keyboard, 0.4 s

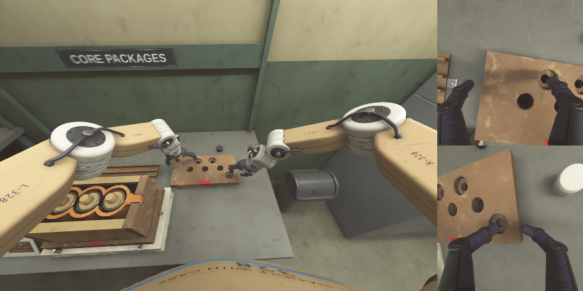R 90 608 378, -28 91 30, 94 33 -11, 34, tips 0 -26 146, 0 25 147. L -188 606 452, -1 94 35, 97 -8 24, 118, tips 0 68 146, 0 -67 146. Base. Camera 688, 0 74 68, 100 0 0

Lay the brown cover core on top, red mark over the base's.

R> f9 x1 L> a1 f9 x1
